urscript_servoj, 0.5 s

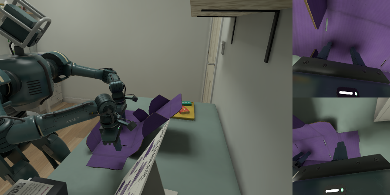R joints 77 39 -70 79 87 -86 36, 563 -189 67, 9 27 -96, 5 -96 -27, 0. L joints 75 26 -79 94 70 -93 69, 491 85 16, 12 1 -99, 6 -100 0, 60. Torso joints 315. Base. Camera 789 -811 523, -18 92 -35, 98 19 2
servoj([1.3438, 0.6781, -1.2195, 1.3783, 1.5160, -1.4974, 0.6203]) # right
rq_move(255) # right
servoj([1.3042, 0.4576, -1.3724, 1.6420, 1.2233, -1.6216, 1.2005]) # left
rq_move(115) # left
set_torso([0.315])
set_base([0.000, 0.000, 0.0000])

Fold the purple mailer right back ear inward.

servoj([1.2921, 0.4645, -1.1229, 0.8594, 1.6373, -1.4180, 0.2790]) # right
rq_move(254) # right
servoj([1.2881, 0.4547, -1.3854, 1.6325, 1.2133, -1.6062, 1.1976]) # left
set_torso([0.314])
set_base([0.000, 0.000, -0.0001])
